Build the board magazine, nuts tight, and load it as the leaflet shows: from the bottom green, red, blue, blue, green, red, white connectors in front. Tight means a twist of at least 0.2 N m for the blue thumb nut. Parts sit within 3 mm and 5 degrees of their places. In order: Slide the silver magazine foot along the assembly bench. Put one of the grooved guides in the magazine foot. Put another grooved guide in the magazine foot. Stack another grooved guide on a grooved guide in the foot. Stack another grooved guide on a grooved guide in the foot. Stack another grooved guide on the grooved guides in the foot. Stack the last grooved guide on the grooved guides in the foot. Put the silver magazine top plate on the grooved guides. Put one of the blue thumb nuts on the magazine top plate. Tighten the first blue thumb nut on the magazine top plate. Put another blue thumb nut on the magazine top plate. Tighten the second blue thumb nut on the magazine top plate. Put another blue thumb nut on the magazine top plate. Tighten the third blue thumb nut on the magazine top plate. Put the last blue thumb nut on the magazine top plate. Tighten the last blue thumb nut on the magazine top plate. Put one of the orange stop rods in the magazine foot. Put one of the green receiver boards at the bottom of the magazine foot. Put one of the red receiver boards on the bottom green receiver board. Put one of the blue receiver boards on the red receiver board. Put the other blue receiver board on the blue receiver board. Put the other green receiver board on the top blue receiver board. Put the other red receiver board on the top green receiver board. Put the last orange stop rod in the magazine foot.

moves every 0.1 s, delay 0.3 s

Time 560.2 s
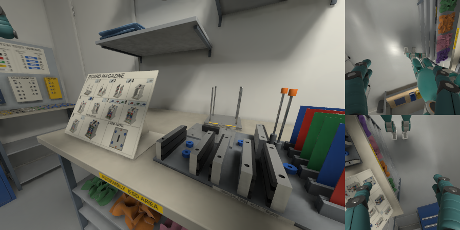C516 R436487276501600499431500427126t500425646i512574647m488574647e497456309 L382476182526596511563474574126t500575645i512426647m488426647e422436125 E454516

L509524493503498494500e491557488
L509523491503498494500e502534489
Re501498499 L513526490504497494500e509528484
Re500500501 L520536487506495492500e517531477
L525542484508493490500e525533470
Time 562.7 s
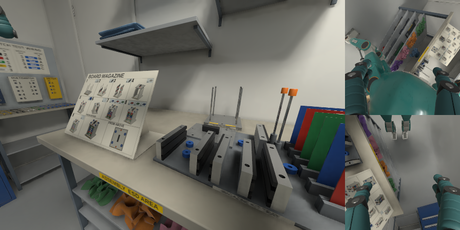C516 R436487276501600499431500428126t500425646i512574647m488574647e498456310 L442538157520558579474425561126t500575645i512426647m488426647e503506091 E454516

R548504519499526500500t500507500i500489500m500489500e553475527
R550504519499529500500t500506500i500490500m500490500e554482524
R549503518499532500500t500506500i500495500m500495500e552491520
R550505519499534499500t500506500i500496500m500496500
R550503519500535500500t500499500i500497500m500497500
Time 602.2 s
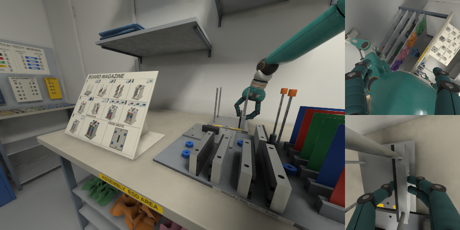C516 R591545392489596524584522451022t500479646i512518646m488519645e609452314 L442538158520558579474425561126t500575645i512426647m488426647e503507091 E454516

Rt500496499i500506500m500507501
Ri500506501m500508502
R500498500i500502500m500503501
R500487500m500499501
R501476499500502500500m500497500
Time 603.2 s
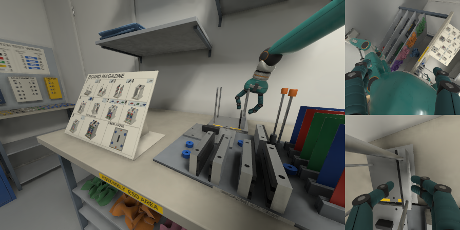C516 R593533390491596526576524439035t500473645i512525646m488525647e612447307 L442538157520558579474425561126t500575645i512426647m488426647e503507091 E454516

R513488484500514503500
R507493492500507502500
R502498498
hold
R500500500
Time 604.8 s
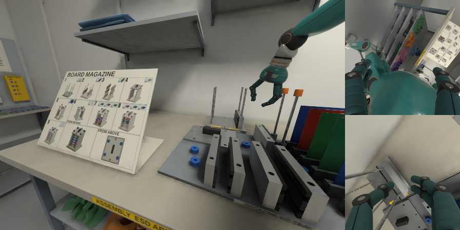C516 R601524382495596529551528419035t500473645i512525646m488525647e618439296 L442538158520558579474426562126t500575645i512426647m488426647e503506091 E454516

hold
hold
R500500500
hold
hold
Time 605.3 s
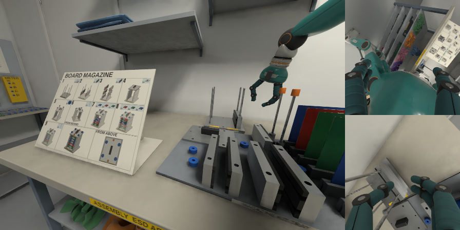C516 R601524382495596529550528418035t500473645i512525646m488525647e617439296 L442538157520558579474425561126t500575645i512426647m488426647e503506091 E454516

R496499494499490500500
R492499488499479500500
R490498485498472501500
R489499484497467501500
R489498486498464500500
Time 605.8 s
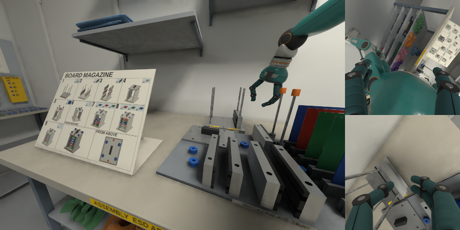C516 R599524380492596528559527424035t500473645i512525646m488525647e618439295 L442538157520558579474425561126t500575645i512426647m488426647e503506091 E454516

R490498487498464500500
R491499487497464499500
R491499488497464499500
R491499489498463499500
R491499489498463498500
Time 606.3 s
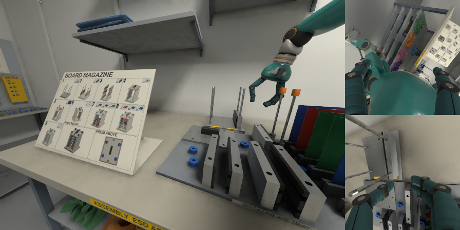C516 R593523371478597513593525473035t500473645i512525646m488525647e620442294 L442538158520558579474425561126t500575645i512426647m488426647e503507091 E454516

R491499489498464497500
R490499490498465498500
R491498490499464498500
R491499489499464497500e498506507
R491499489499464497500
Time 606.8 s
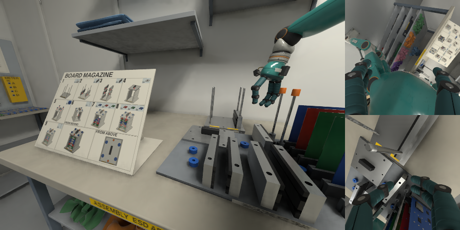C516 R588522365479598493590522538035t500473645i512525646m488525647e618445299 L442538158520558579474425561126t500575645i512426647m488426647e503506091 E454516

R490499489500464497500
R491499489500464497500
R491499489500464497500
R491501489501464497500
R492502488501465497500
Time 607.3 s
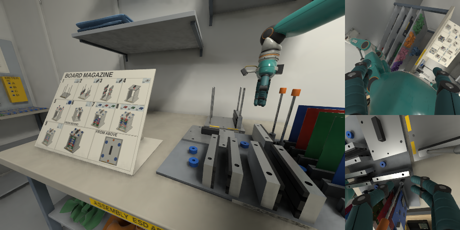C516 R583521358494598482545519587035t500473645i512525646m488525647e617447302 L442538157520558579474425561126t500575645i512426647m488426647e503506091 E454516

R494503488501465498500
R495505488502465498500
R495507488502465498500e505501494
R496509487502464498500
R498511487502464499500
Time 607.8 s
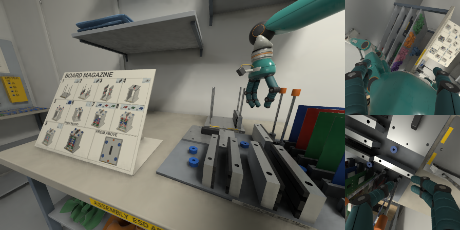C516 R580522352511598485480517596035t500473645i512525646m488525647e617446302 L442538158520558579474425561126t500575645i512426647m488426647e503506091 E454516

R499513487502465499500
R499514486503467500500
R500516486503469500500
R500519490501478500500
R500519496500489500500e501503501
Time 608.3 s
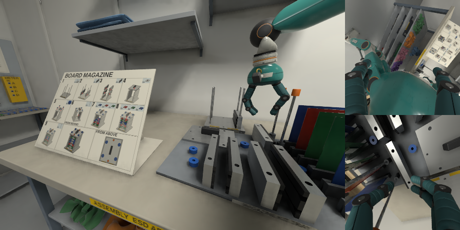C516 R578528345519598500423515563035t500473645i512525646m488525647e620445296 L442538158520558579474425561126t500575645i512426647m488426647e503506091 E454516

R500512499500496500500
hold
R500500499
hold
R500502500
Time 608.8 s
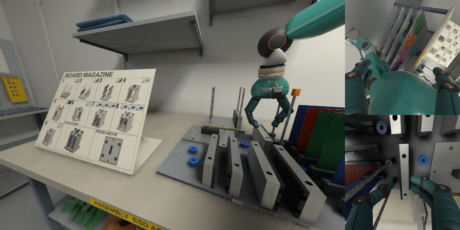C516 R579536341518598507409513539035t500473645i512525646m488525647e621445295 L442538157520558579474425561126t500575645i512426647m488426647e503506091 E454516

R500511501
R500519500500501499500
R500521500
R500519500
R500511500
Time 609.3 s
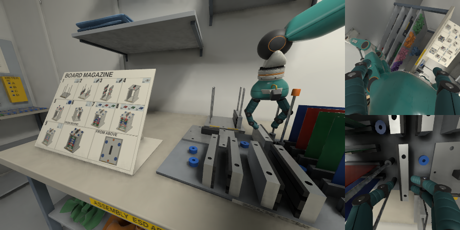C516 R579541341518598507409514540035t500473645i512525646m488525647e619445298 L442538158520558579474425561126t500575645i512426647m488426647e503506091 E454516

hold
R500500500
hold
Rt500504500i500496500m500496500
R500501501m500495500
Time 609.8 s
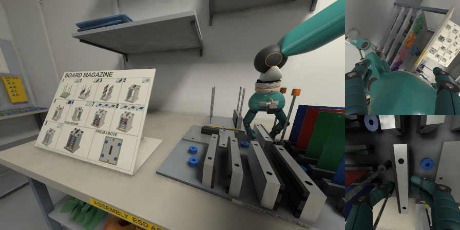C516 R579546341518598507409514540035t500473645i512525646m488525647e618446300 L442538158520558579474425561126t500575645i512426647m488426647e503506091 E454516

Rt500504500i500496500m500495500
R500501500t500504500i500496500m500495500
Rt500504500i500496500m500495500
Rt500504500i500496500m500495500
Rt500502500i500496500m500499500
Rt500501500i500499500m500499500
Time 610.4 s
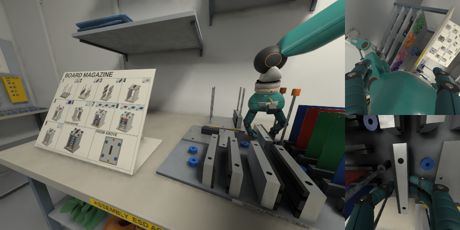C516 R579546341518598507409514540024t500478645i512521646m488520647e618446301 L442538158520558579474425561126t500575645i512426647m488426647e503506091 E454516

Rt500513495i500491497m500489496
Rt500526488i500481492m500479491
Rt500534480i500474487m500472486
R500498500t500532481m500473487
R500487500t500532482i500474488m500472487
R500473500
R500462500t500531483
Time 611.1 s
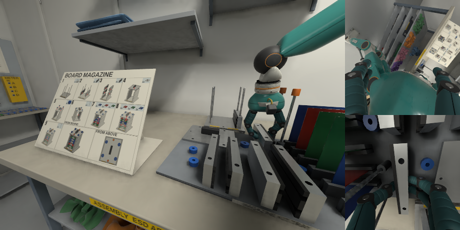C516 R579546341518598507409514540017t500483644i512518646m488517646e618446301 L442538157520558579474425561126t500575645i512426647m488426647e503506091 E454516

R498455501e510498483
R494452507500499501500e507502490
R489453516
R483459525500499501500
R478466532501499502500
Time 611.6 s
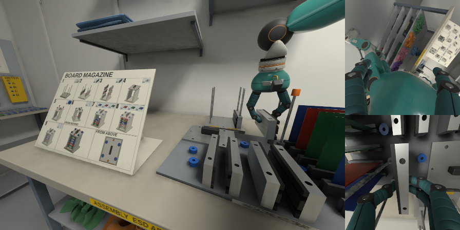C516 R577526343517598507409513539017t500483644i512518646m488517646e622445293 L442538158520558579475425561126t500575645i512426647m488426647e503507091 E454516

R476469535501499502500
R476470535501499502500
R477471536501499502500
R479472539502499502500
R482477543
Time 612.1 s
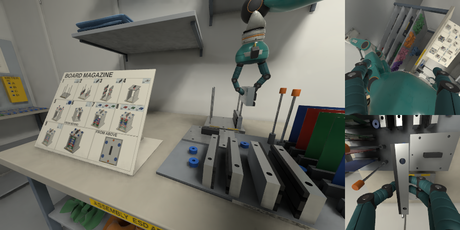C516 R564506362513599508408509537017t500483644i512518646m488517646e614447305 L442538157520558579474425561126t500575645i512426647m488426647e503507091 E454516

R485481546
R490486549
R494489551
R497492549
R498495544e457503520
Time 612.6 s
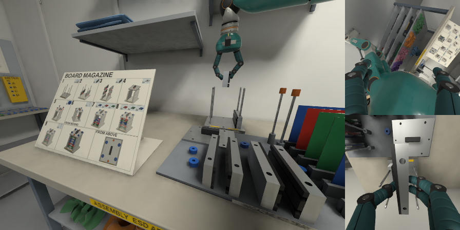C516 R556496384512599509407508537017t500483644i512518646m488517646e597452322 L442538157520558579474425561126t500575645i512426647m488426647e503507091 E454516

R499500534
R499503522
R501503511
hold
R501499500
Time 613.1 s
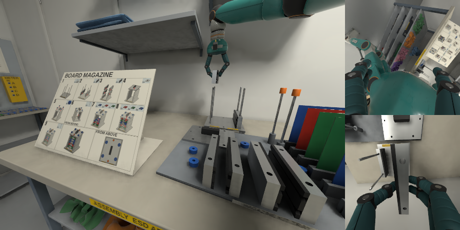C516 R554495405512599509407508537017t500483644i512518646m488517646e576454332 L442538157520558579474425561126t500575645i512426647m488426647e503507091 E454516

hold
hold
R500501500t500530484i500473487m500471486
R501503500
R501504500
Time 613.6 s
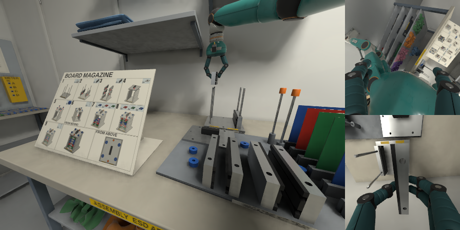C516 R555496406512599510407508537017t500483644i512518646m488517646e575455332 L442538157520558579474425561126t500575645i512426647m488426647e503507091 E454516

R501504499501500500500
R500504499
R500503499
R499503499
R500504500
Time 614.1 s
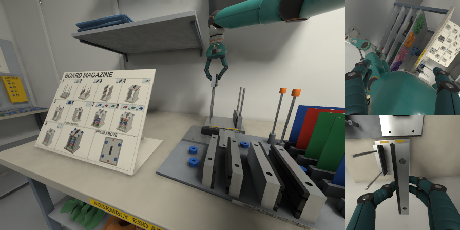C516 R555498406512599511407508537017t500483644i512518646m488517646e577456332 L442538157520558579474425561126t500575645i512426647m488426647e503507091 E454516

R500504500
R500504499
R500504499
R500503500
R500501500
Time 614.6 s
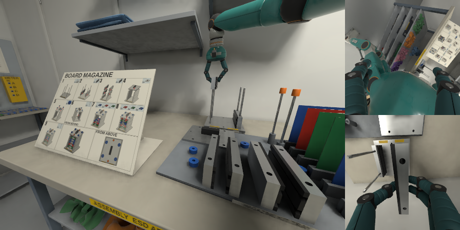C516 R555501406512599511407507537017t500483644i512518646m488517646e578457332 L442538157520558579474425561126t500575645i512426647m488426647e503507091 E454516

hold
hold
hold
R500508500501500504500
R501517500503500508500
R501519499505500511500
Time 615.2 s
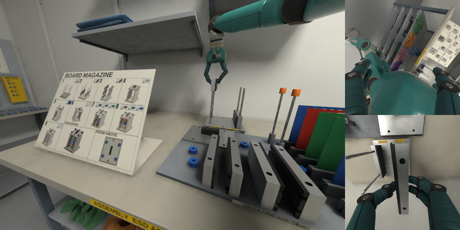C516 R555503406512599511407507537017t500483644i512518646m488517646e579457332 L442538157520558579474425561126t500575645i512426647m488426647e503507091 E454516

R501519499506500513500
R500526500504500510500
R499532500503500507500t500528485i500472486m500469484
R498538501
R498541501
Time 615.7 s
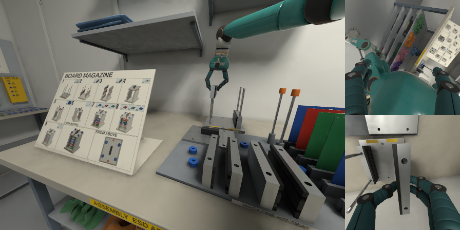C516 R556514406495598518408489537017t500484643i512518647m488519647e591459328 L442538158520558579474425561126t500575645i512426647m488426647e503507091 E454516

R498542501
R498538501t500527486i500471485
R497532501e496508504
R497526501e497506502
R497517501e498505502
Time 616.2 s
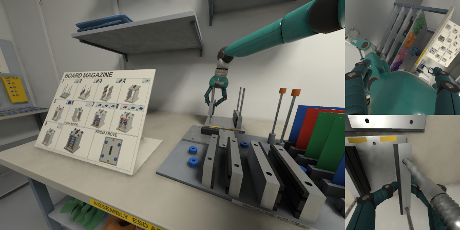C516 R556536405493598519408486537017t500484643i512518647m488519647e592464328 L442538158520558579474425561126t500575645i512426647m488426647e503507091 E454516

R497509501
R497504501
Rt500527487m500468483
hold
hold
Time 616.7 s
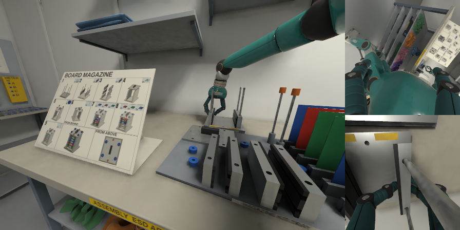C516 R556545405493598519408486537017t500484643i512518647m488518647e591466329 L442538158520558579474425561126t500575645i512426647m488426647e503506091 E454516

R497499502t500514495i500485494m500483493
Rt500500499i500500501m500500501
Rt500499500i500502500m500502500
R499499501t500498500i500503500m500503500
Rt500498499i500504499m500504499
Rt500496500i500506499m500507499
Rt500494501i500505500m500505499
Rt500493502i500503500
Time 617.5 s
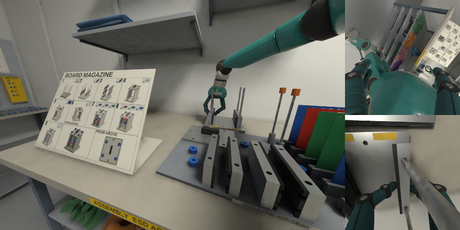C516 R555545406492598519408485537023t500480644i512520647m488520648e591466329 L442538158520558579474425561126t500575645i512426647m488426647e503506091 E454516

Rt500496502m500501500
Rt500499501
hold
R501500500
Rm500499500
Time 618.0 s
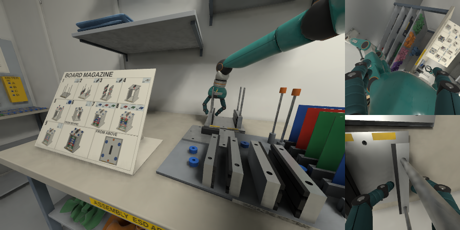C516 R555545406492598519408485537035t500473645i512525646m488526647e591466329 L442538158520558579474425561126t500575645i512426647m488426647e503506091 E454516

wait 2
R500486500
R500471500
R499461498
R497458493
R489466479
R481476464
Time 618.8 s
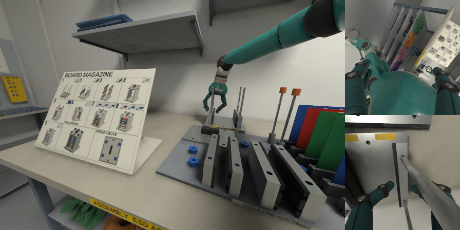C516 R555536406492598520408485537034t500474645i512525646m488525647e593463328 L442538158520558579474425561126t500575645i512426647m488426647e503506091 E454516

R478483455498500500500
R477486453497500499500
R477491452495500498500
R479495452493500498500
R482499450491500497500
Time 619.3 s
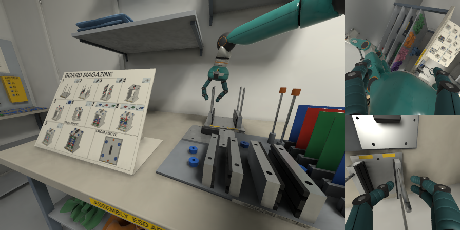C516 R547521389492598519408486537034t500474645i512525646m488525647e601454321 L442538158520558579474425561126t500575645i512426647m488426647e503506091 E454516

R483503449490501497500
R485507450490501497500
R486509450490500497500
R487511450490500497500
R487511449490501496500
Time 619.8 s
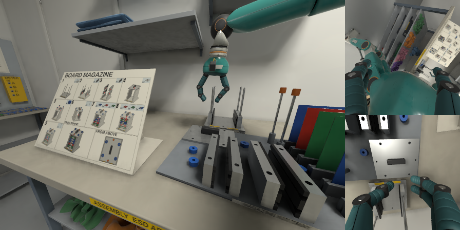C516 R537520358498600504408497539034t500474645i512525646m488525647e602452319 L442538158520558579474425561126t500575645i512426647m488426647e503506091 E454516

R487511449491501497500
R488511450492500497500
R489511453493500497500e490504508
R489513458493501498500e490503508
R493518473
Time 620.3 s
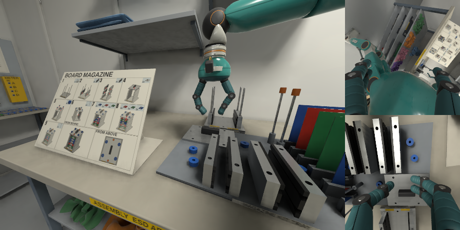C516 R531526332504599489409508540034t500474645i512525646m488525647e600454322 L442538158520558579474425561126t500575645i512426647m488426647e503506091 E454516

R497522489498500500500
R499514497
R500505500499500500500
hold
hold
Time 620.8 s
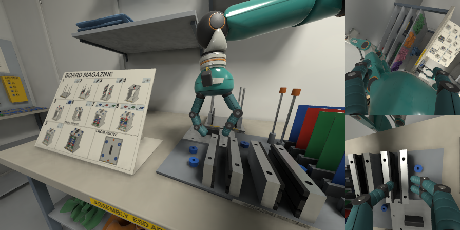C516 R527535317507598481409514539034t500474645i512525646m488525647e595457325 L442538158520558579474425561126t500575645i512426647m488426647e503506091 E454516

hold
hold
hold
R499500501
hold
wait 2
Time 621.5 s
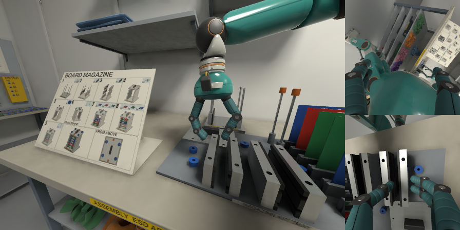C516 R527535317507598481409514539034t500474645i512525646m488525647e595457325 L442538158520558579474425561126t500575645i512426647m488426647e503506091 E454516

R500508500
R500516500501500499500
R500517499
R500514499500500500500
R500512500
R500511500
